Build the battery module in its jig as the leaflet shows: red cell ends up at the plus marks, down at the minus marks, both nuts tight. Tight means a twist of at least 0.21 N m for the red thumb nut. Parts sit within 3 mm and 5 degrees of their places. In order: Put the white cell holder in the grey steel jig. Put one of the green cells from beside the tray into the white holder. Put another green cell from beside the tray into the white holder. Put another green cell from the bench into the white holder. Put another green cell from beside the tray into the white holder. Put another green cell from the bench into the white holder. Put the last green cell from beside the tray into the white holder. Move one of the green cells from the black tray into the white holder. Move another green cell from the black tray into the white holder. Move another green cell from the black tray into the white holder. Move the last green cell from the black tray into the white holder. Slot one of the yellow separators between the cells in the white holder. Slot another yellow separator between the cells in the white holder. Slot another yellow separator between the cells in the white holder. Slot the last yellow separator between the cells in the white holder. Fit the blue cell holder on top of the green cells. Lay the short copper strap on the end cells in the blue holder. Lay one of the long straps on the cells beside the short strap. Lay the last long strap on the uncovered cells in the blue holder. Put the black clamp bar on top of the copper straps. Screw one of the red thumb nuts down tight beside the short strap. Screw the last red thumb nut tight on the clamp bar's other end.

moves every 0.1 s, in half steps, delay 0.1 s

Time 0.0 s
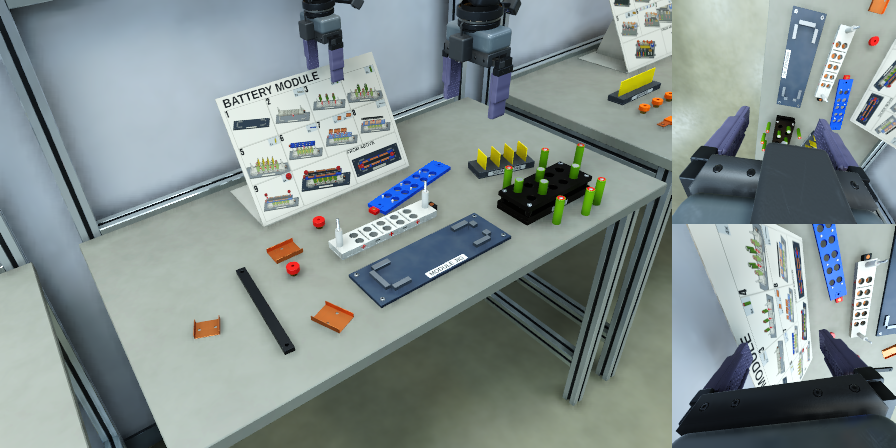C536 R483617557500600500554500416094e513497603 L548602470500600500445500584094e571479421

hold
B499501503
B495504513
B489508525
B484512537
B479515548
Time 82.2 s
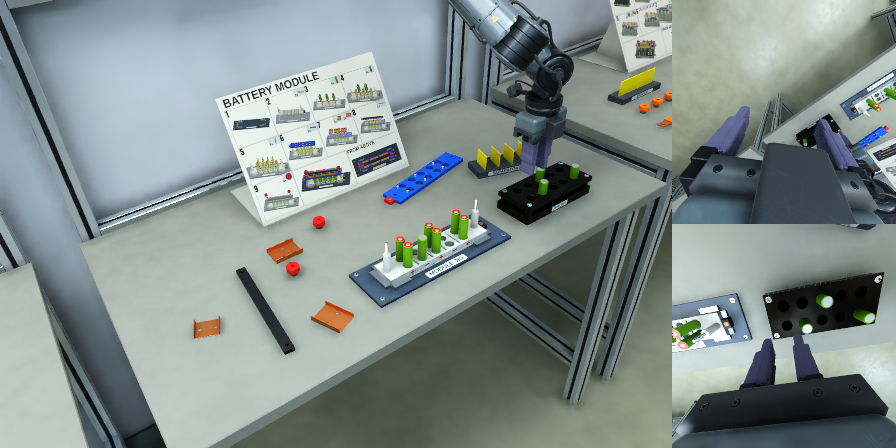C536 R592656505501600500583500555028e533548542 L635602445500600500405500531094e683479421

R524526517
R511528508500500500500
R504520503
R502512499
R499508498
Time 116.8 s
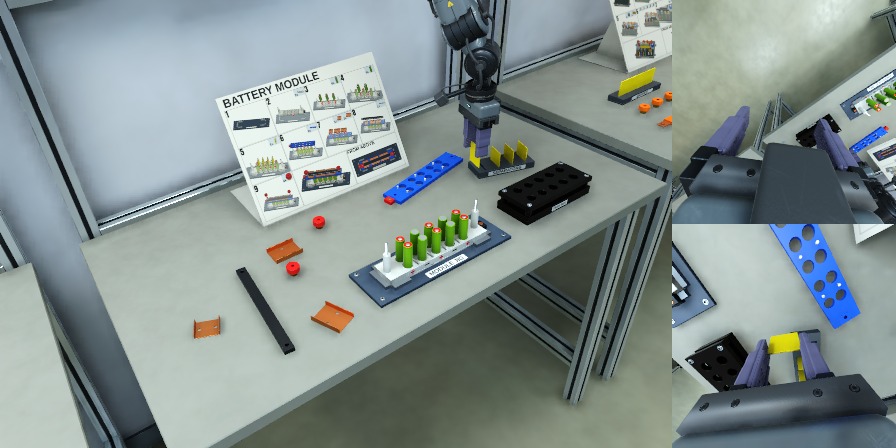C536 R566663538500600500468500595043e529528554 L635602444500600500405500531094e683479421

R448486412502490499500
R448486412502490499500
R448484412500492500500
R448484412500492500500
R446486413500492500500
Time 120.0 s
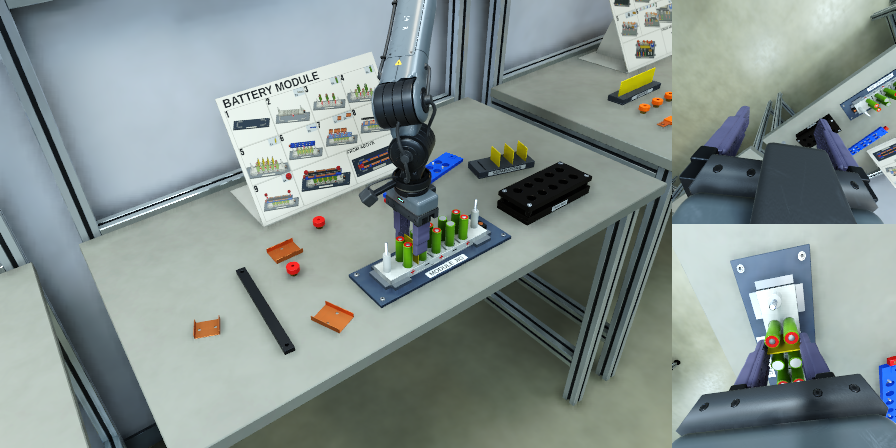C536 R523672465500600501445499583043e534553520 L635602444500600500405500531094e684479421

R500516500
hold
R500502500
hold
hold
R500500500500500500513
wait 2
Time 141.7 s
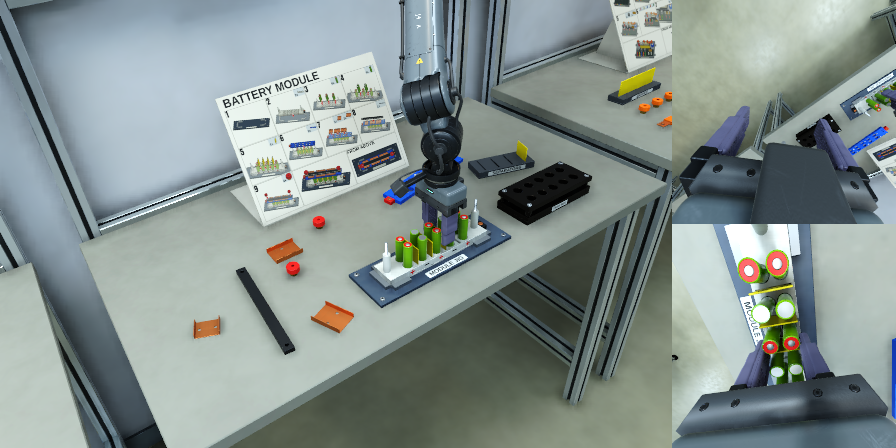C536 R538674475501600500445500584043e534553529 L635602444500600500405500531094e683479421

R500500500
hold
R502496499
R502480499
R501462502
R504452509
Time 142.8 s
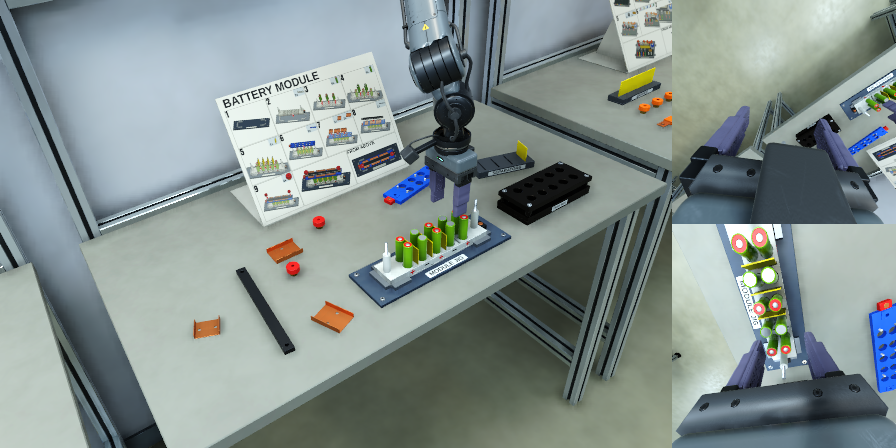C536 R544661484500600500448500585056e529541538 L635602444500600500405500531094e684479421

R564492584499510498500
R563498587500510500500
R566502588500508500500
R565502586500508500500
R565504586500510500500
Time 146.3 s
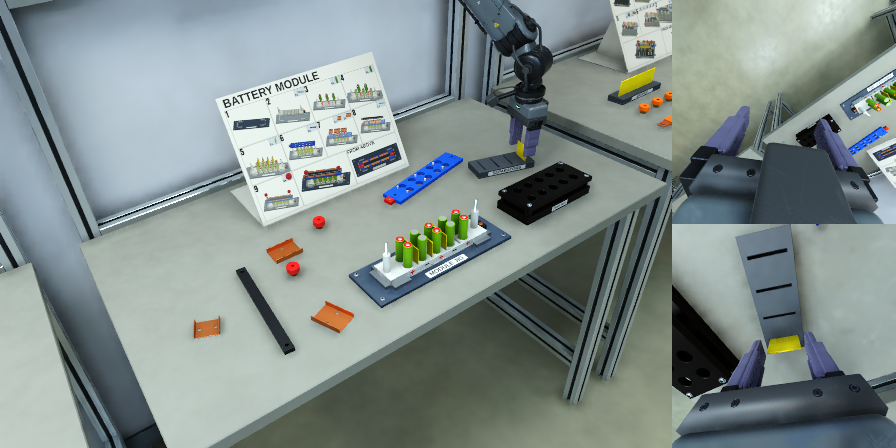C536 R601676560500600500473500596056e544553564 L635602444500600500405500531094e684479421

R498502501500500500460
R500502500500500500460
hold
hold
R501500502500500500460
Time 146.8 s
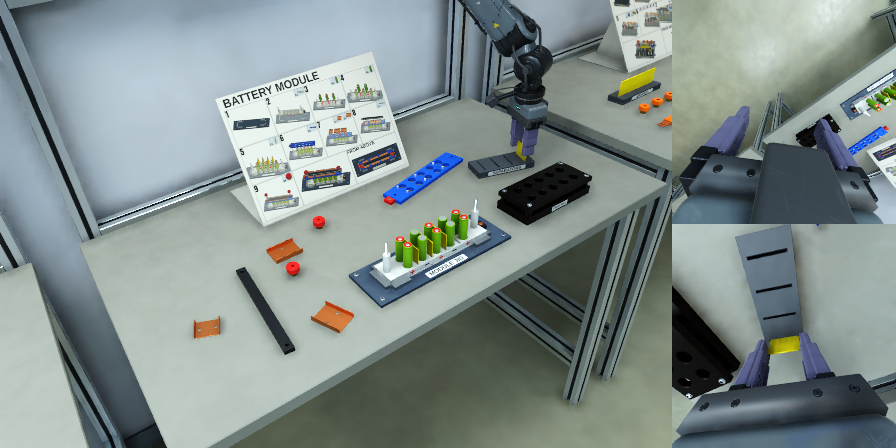C536 R601676560500600500473500596043e544553564 L635602444500600500405500531094e684479421

R501500502500500500490
R500496500500500500490
R500482500500500500490
R497466499
R494454492
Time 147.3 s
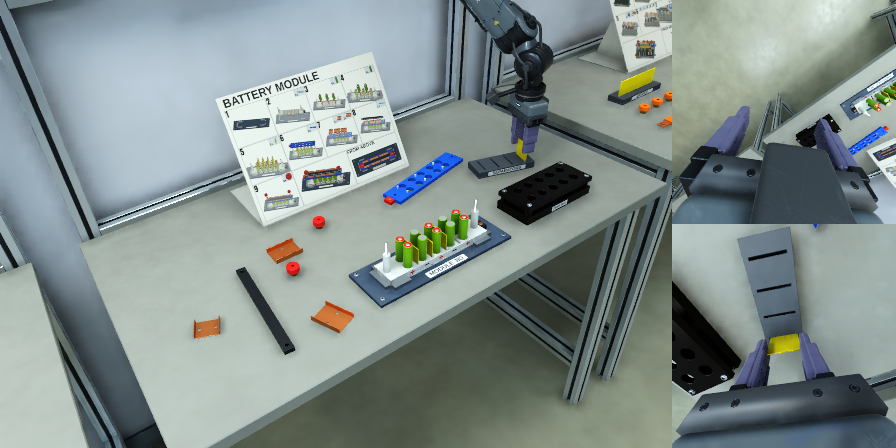C536 R601673560500600500473500596043e543552564 L635602444500600500405500531094e684479421

R488452479500498500500
R471464459500496500500
R456476437500492500500
R447480424500492500500
R441482417500492500500
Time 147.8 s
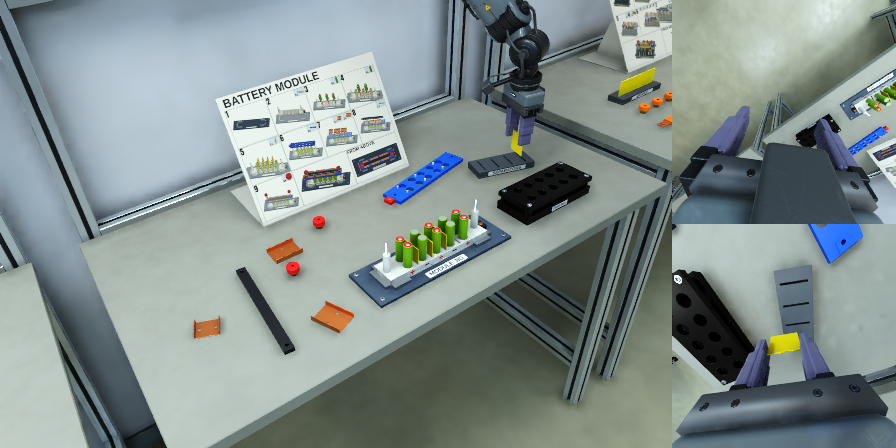C536 R593663549500600500469500595043e536542560 L635602444500600500405500531094e684479421

R440482414500490500500
R439480412501490497500
R440480414502490499500
R440480414500490500500
R440480414500490500500
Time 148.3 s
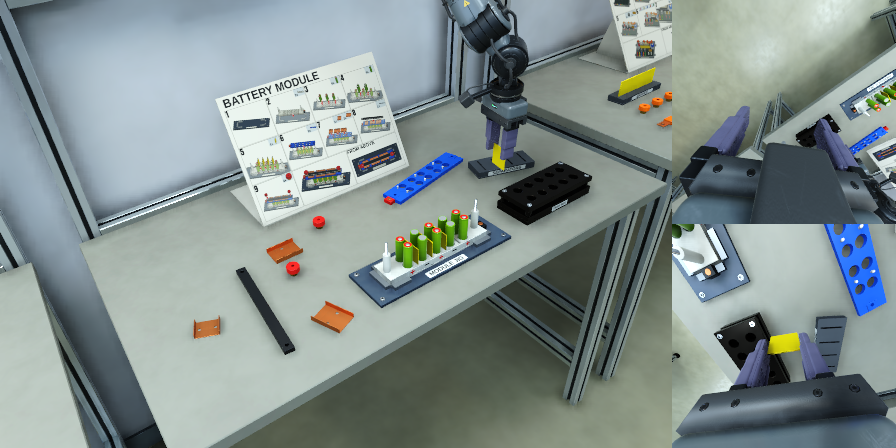C536 R577658525500600500460500592043e529532552 L635602444500600500405500531094e684479421

R438480415502490499500
R440482414502490499500
R440482414500490500500
R440484414500490500500
R440488414500492500500
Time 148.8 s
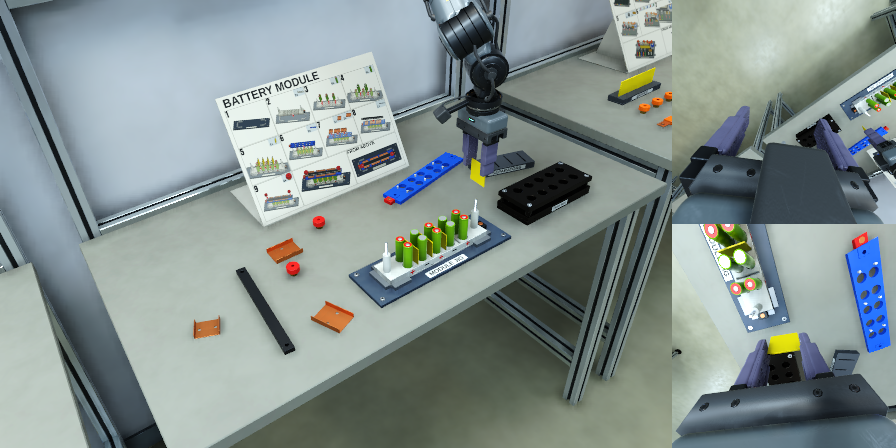C536 R559652501501600501452500588043e527530547 L635602444500600500405500531094e683479421

R442492419501492502500
R449498427501492502500
R462514445500494500500
R479530466500496500500
R490538485
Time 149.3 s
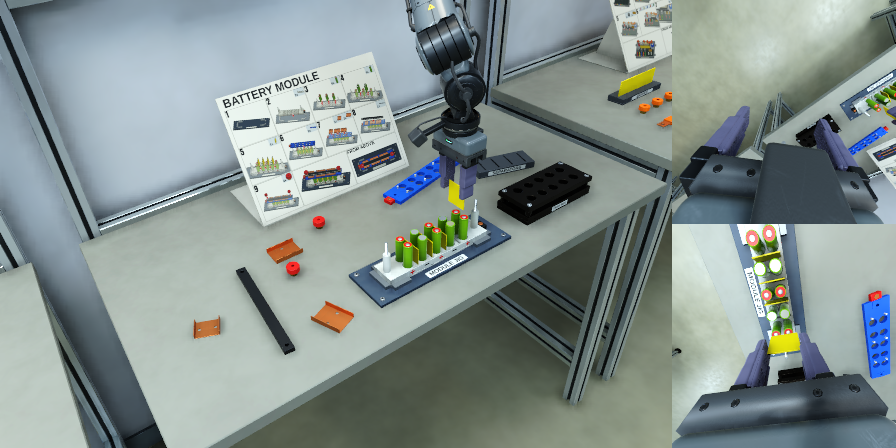C536 R546653481501600501446500584043e528538539 L635602444500600500405500531094e683479421

R496540496e506520486
R498530501
R500518500
R501512502
hold
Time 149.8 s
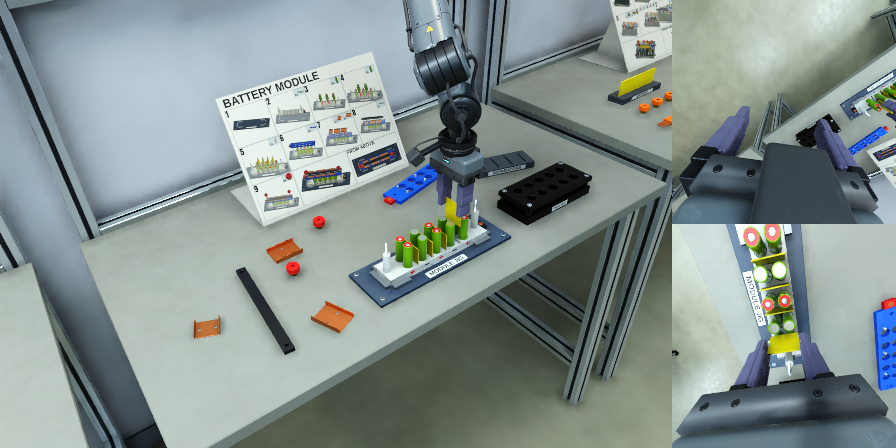C536 R545661480500600501445499584043e530544536 L635602444500600500405500531094e683479421

R500502500
hold
hold
hold
R499514498
R499530498498498501500
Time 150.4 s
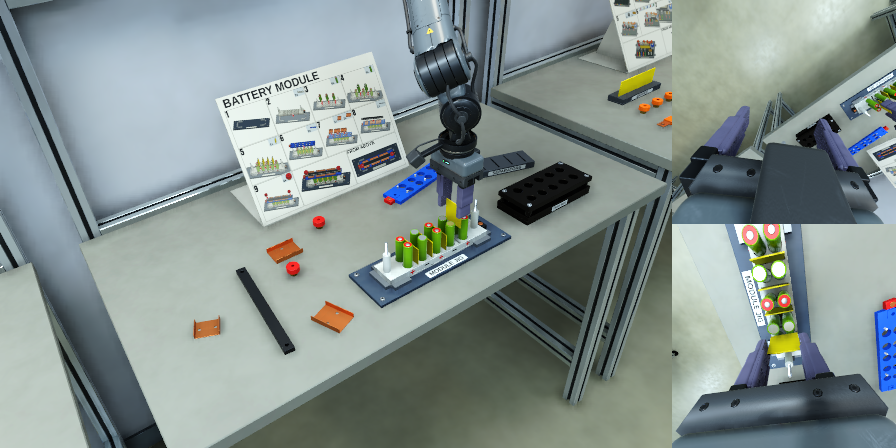C536 R545662480500600501445499584043e530544536 L635602444500600500405500531094e683479421

R501538497
R498538501498500501500
R500530500
R501522502
R500518500
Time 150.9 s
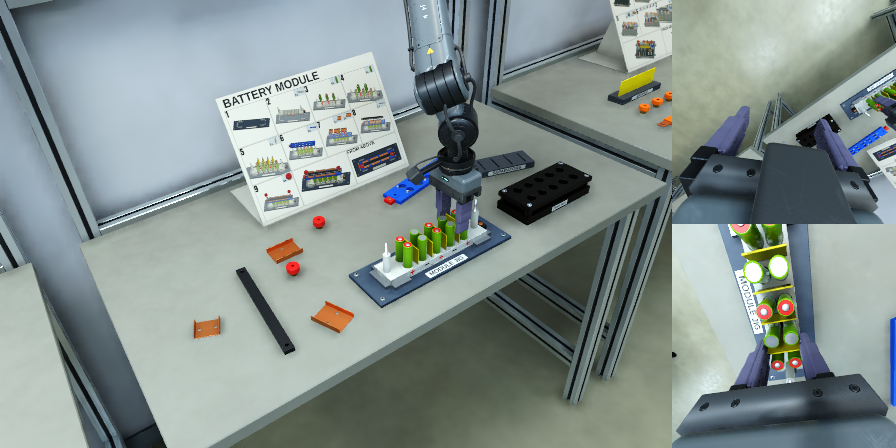C536 R545671480500600500445500583043e533550534 L635602445500600500405500531094e683479421

R498516501
R500508500
R500502500
hold
hold
R500500500500500500527
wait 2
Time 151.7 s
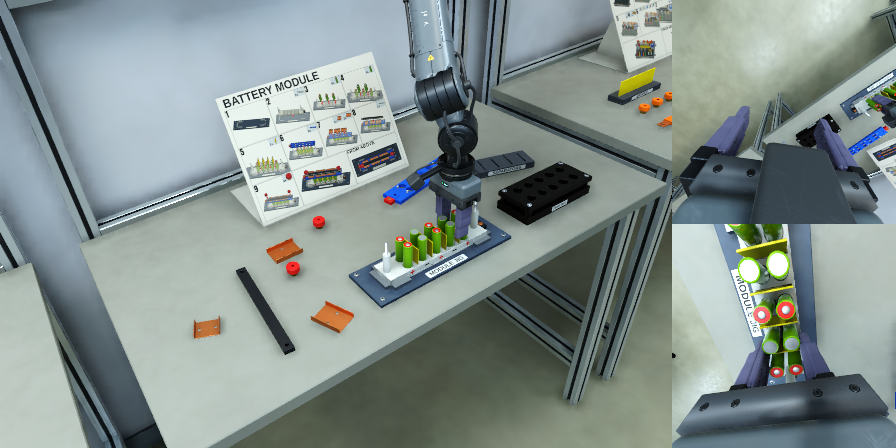C536 R545674480500600500445500583043e534552533 L635602444500600500405500531094e683479421

hold
hold
hold
R498490501
R499472503
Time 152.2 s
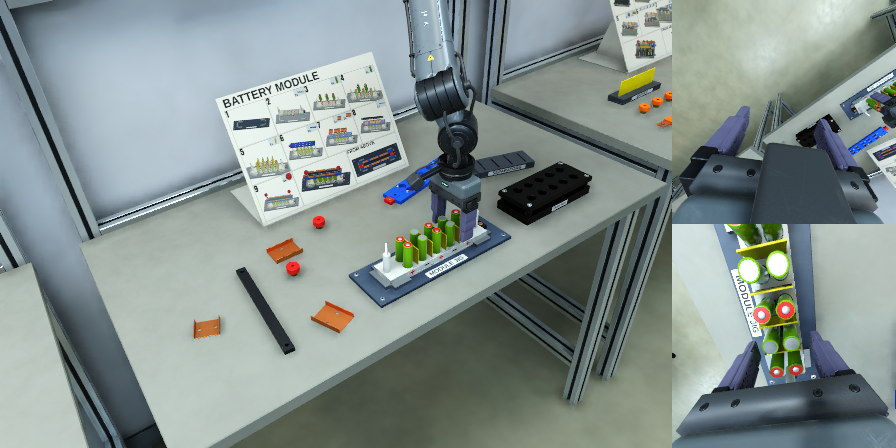C536 R545674480500600500445500583070e534552533 L635602444500600500405500531094e684479421

R495460513500498500500
R491460531
R487472555502496499500
R481488579502492499500
R477500594500490500500
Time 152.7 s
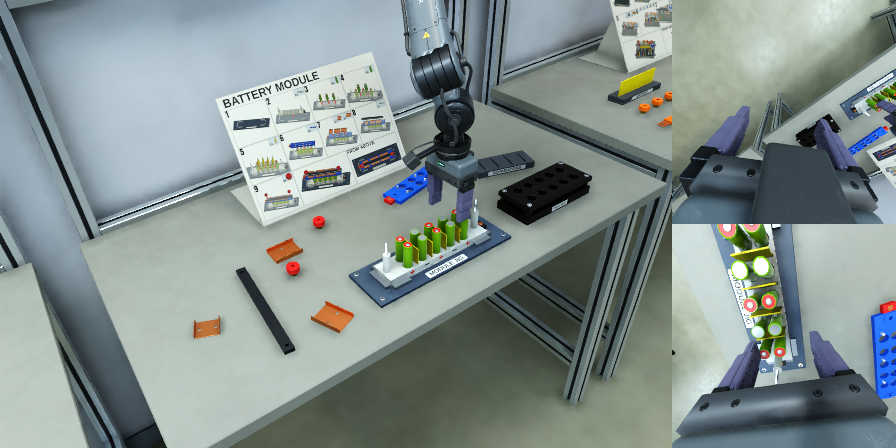C536 R543665487500600500443500582070e530543539 L635602444500600500405500531094e684479421

R474504602500488500500
R473508604499488498500
R475512604499490498500
R476514605500490500500
R475514604500490500500
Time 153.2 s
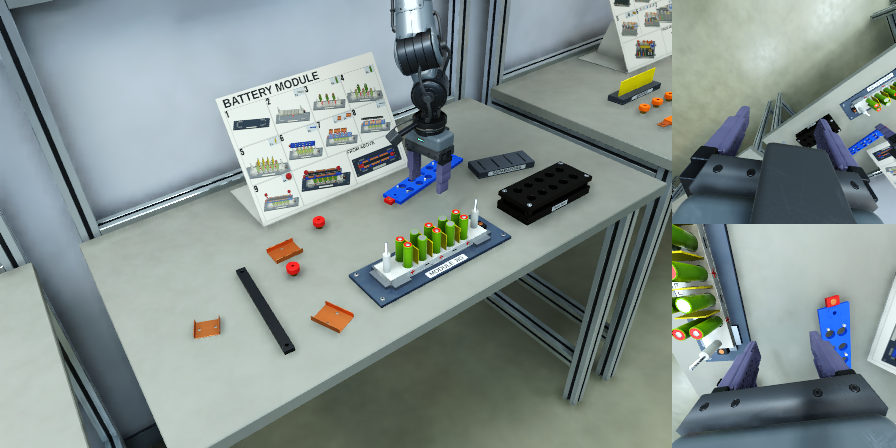C536 R536667515500600500435500576070e528530548 L635602445500600500405500531094e684479421

R475514595500490500500
R481516579500492500500
R487524555500494500500
R493532530
R497532513
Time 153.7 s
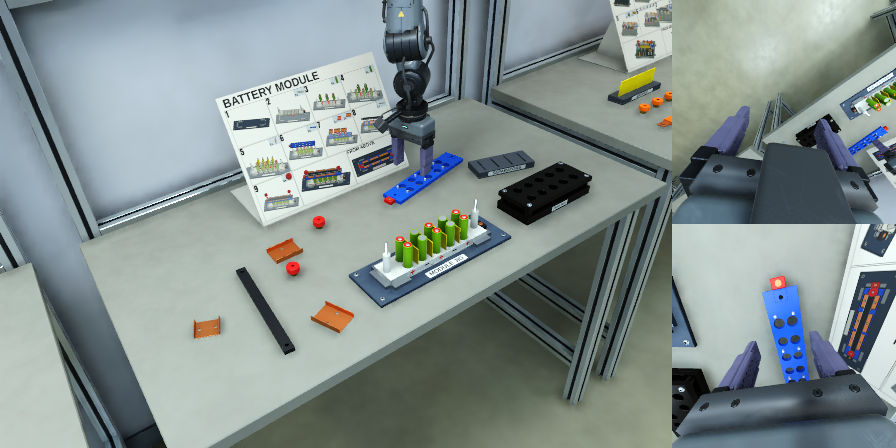C536 R531672538501600501429500570070e528527552 L635602445500600500405500531094e684479421

R500522504
R498512501
R499508498
R500506500
hold
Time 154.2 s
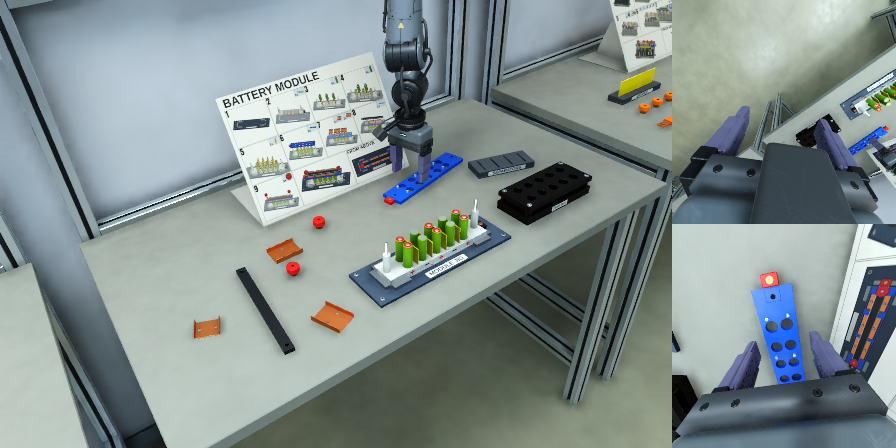C536 R530677540501600500429500570070e530533552 L635602444500600500405500531094e683479421

hold
hold
R512488510
R523476520
R526476525
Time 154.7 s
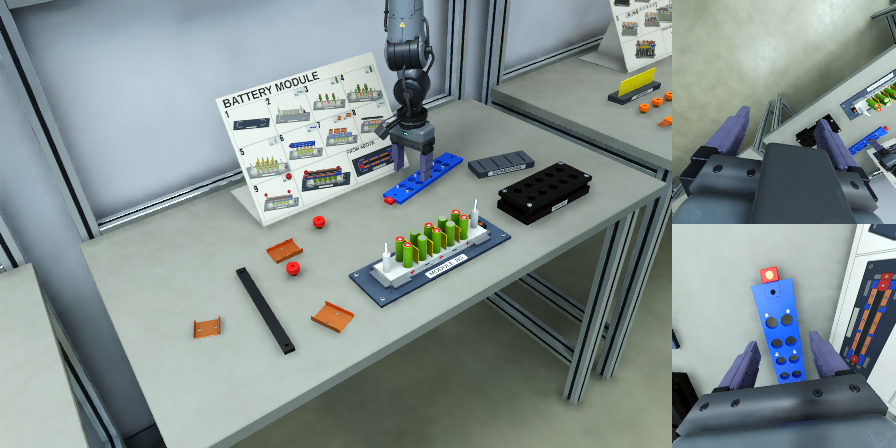C536 R532676542501600501429500570070e530532552 L635602444500600500405500531094e684479421

R528484524
R520502517
R509518509
R506520504
R501514502
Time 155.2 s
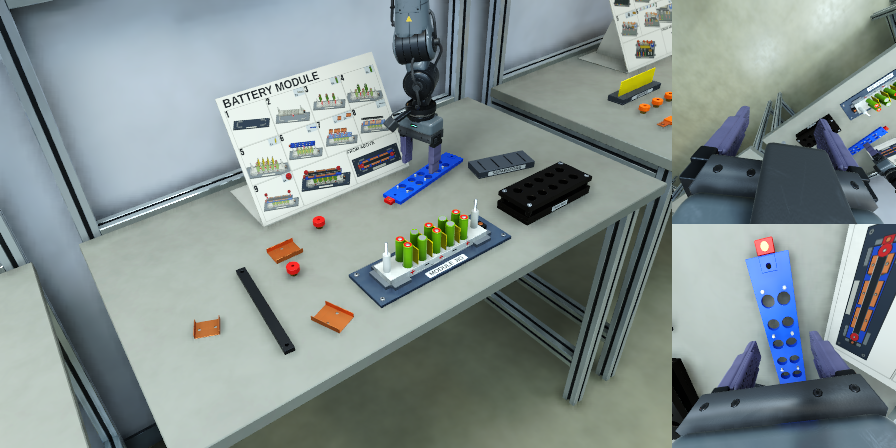C536 R537676546501600500429500570070e529530554 L635602444500600500405500531094e684479421

R500510500
R500508500
hold
hold
hold
R500512500
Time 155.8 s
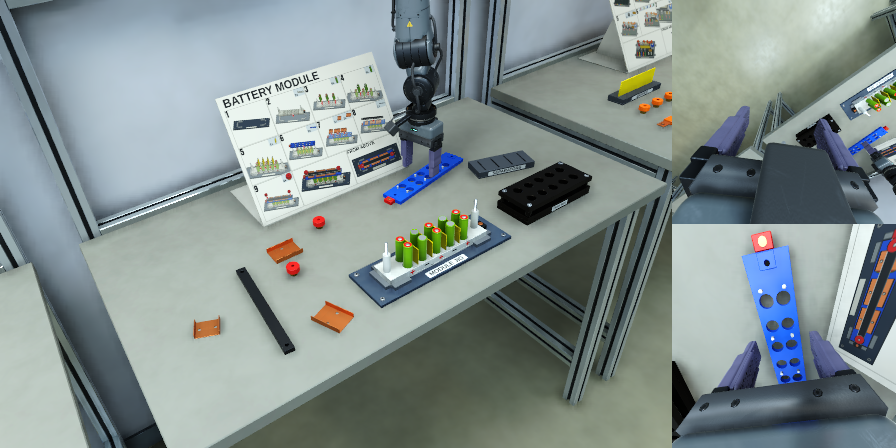C536 R537678546500600500429500570070e530533554 L635602444500600500405500531094e684479421

R500524500
R501528497
R501526497
R500518500
R500512500
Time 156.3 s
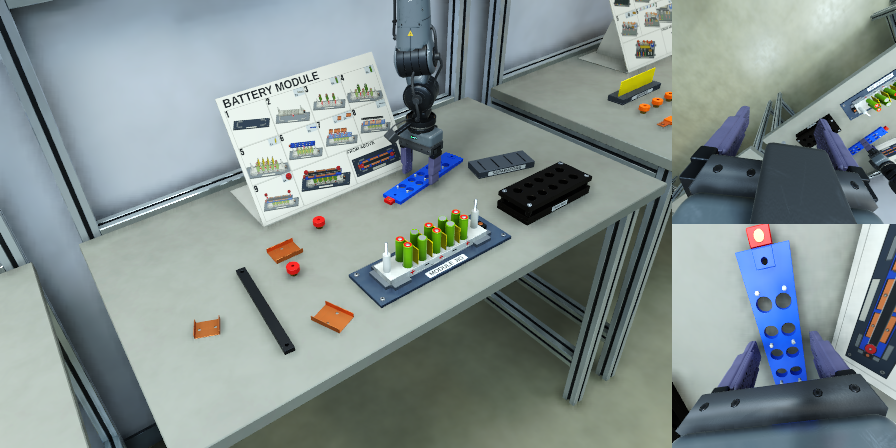C536 R537683546501600500429500570070e532538554 L635602444500600500405500531094e684479421

hold
hold
hold
hold
R500502500500500500460
R500502500500500500460
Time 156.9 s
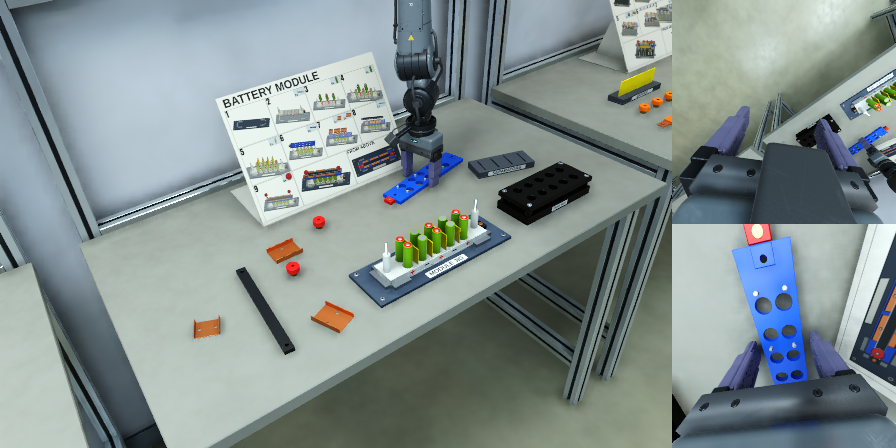C536 R537685546500600500429500570070e533540554 L635602444500600500405500531094e683479421

R500502500500500500460
hold
R500500500500500500460
R500500500500500500460
R500500500500500500490
R500496500500500500490
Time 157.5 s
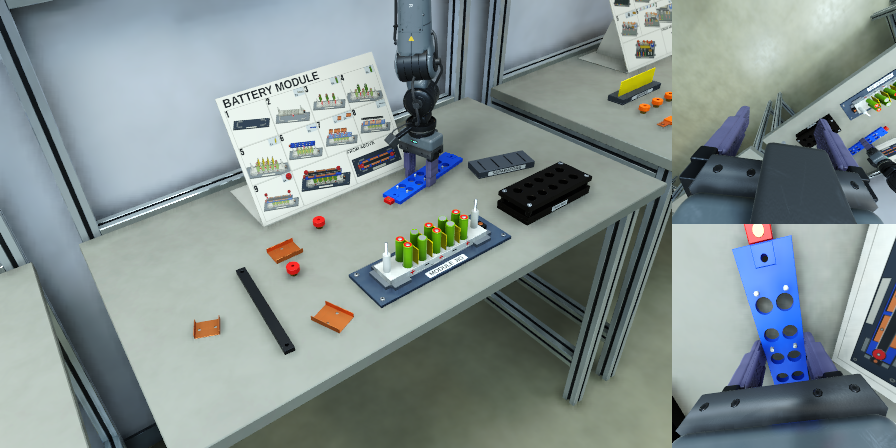C536 R537685546500600500429500570053e533540554 L635602444500600500405500531094e684479421

R498480496500500500490
R497462490
R497456470500502500500
R497458448500504500500
R496460424500506500500
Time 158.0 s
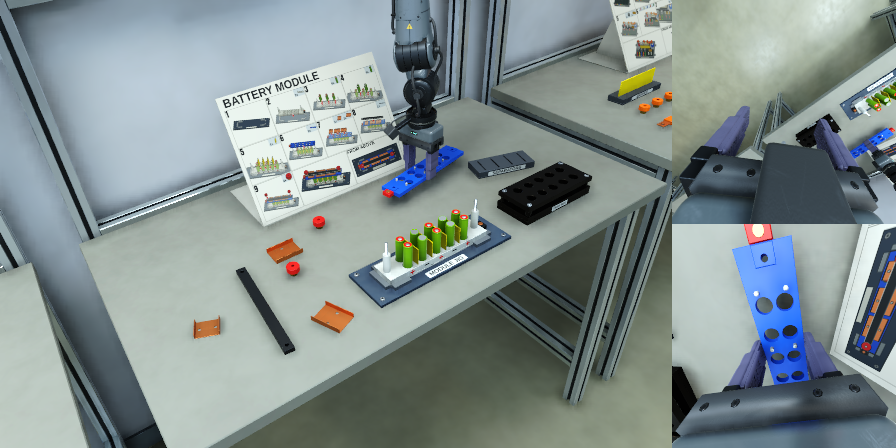C536 R536677542500600500429500571053e530534553 L635602445500600500405500531094e684479421

R493462410500508500500
R492462402502508499500
R491460400502508499500
R493460399500508500500
R493460401500508500500
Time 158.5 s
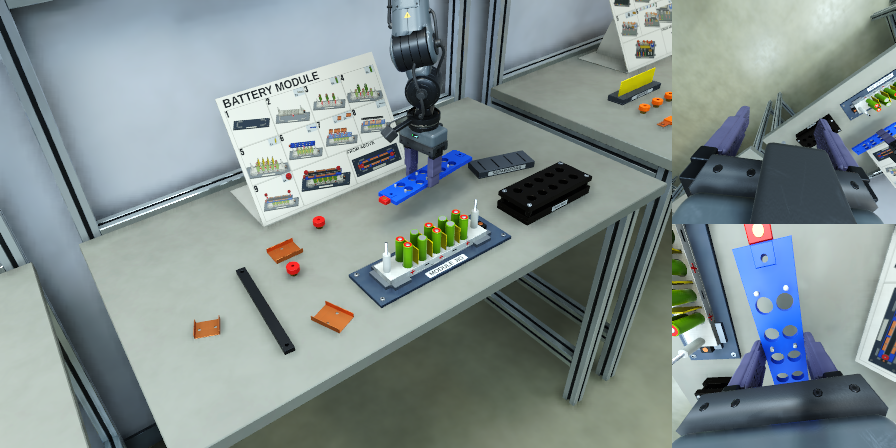C536 R534666515500600501435500576053e528529549 L635602444500600500405500531094e683479421

R492460402500508500500
R491460400499508498500
R493462399501508497500
R493462401502508499500
R492466408501508502500
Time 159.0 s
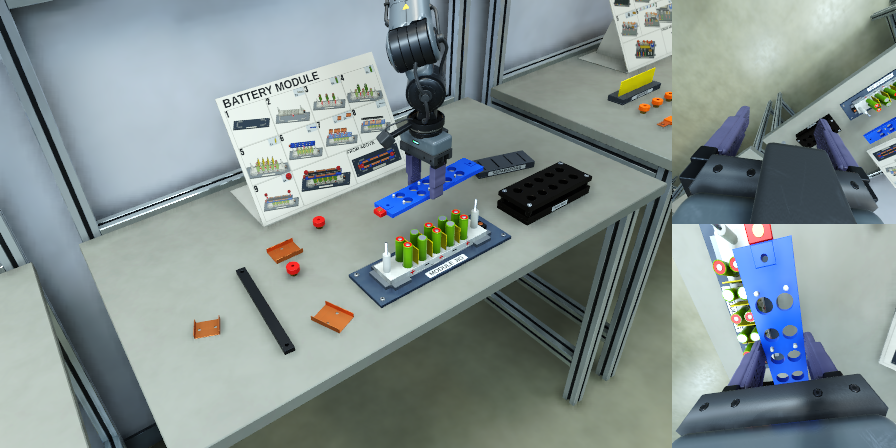C536 R532655488501600501441500581053e527533543 L635602444500600500405500531094e683479421

R492474421500508500500e503526456
R497494444
R498514463500502500500
R499532485
R500538496
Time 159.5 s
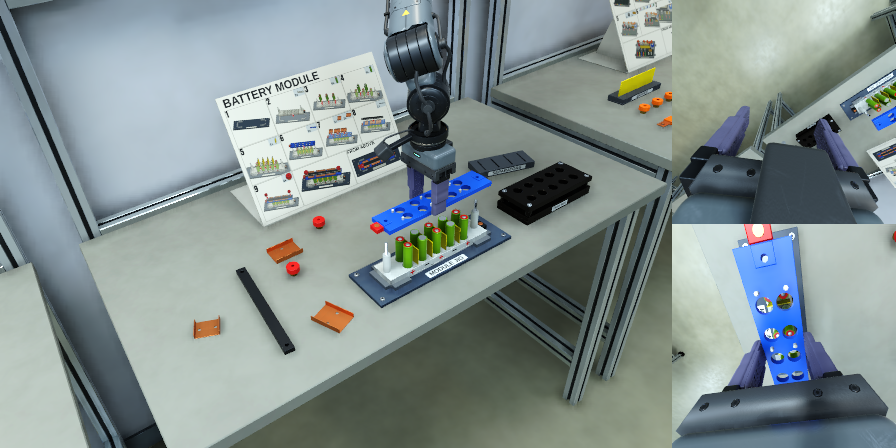C536 R531653471501600501445500583053e529541532 L635602444500600500405500531094e683479421

R501532502
R499520503
R499510498
R499506498
hold
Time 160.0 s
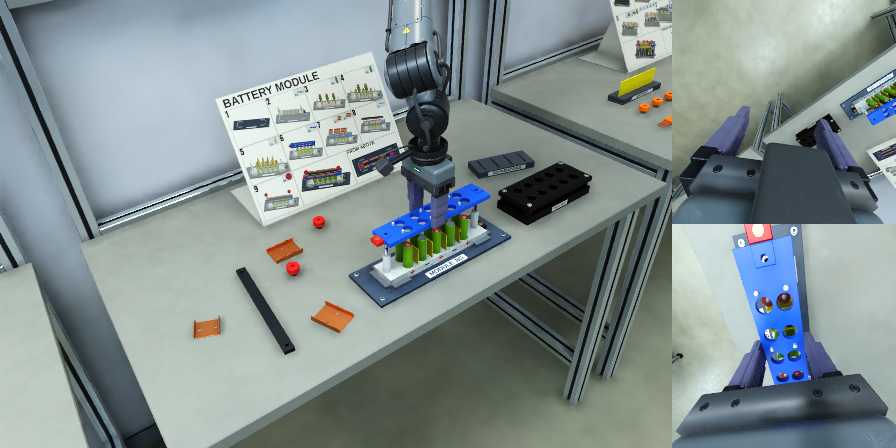C536 R531659471501600501445500583053e530546530 L635602444500600500405500531094e683479421

hold
hold
R500510500
R500518500
R500522500
R500520500
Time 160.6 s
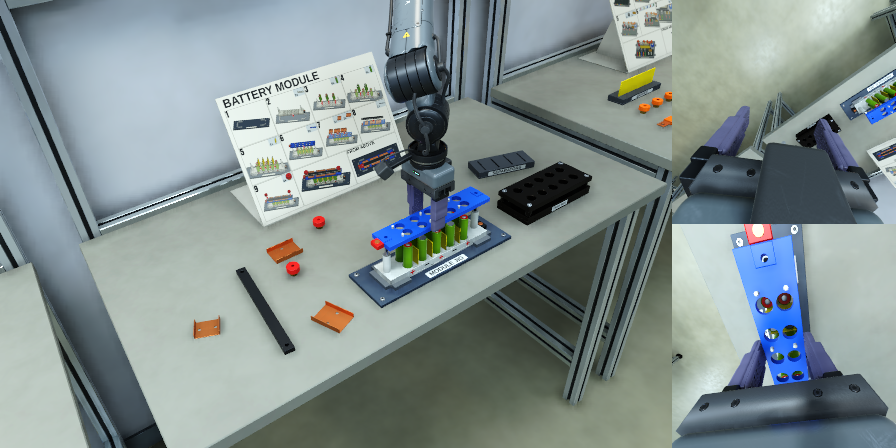C536 R531661471501600501445500584053e531547530 L635602444500600500405500531094e683479421

R500520500
R500520500
R500520500
R500518500
hold
